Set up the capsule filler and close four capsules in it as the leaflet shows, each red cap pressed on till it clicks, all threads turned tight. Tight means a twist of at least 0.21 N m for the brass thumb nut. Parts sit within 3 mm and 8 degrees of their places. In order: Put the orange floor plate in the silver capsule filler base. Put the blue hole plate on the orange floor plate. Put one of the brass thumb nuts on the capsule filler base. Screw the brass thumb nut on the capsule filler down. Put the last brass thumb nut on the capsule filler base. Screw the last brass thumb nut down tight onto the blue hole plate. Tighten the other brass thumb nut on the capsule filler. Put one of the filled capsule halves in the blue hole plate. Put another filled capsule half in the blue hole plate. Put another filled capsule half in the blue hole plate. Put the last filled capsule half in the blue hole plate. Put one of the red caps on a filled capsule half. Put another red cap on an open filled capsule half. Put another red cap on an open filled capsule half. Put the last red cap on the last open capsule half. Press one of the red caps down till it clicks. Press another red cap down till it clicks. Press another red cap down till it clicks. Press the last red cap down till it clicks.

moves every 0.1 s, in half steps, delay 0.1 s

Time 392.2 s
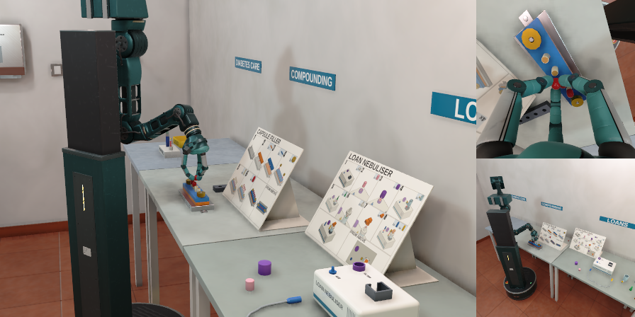C513 R460634754500600500430500571011t500486651i513507652m488507651e392599795

R501514496
R502518493
R502520493
R501522496
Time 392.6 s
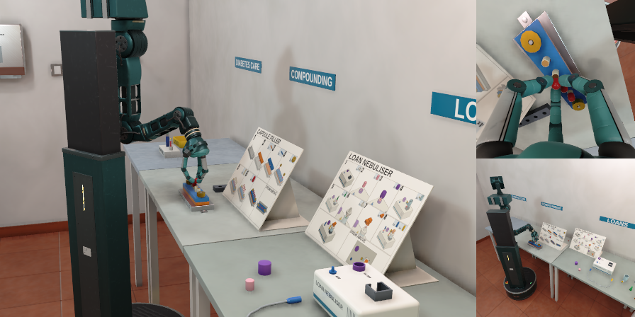C513 R460638753500600500430500571011t500486651i513507652m488507651e392599795

R499522498
R500518500
R500512500
R500506500
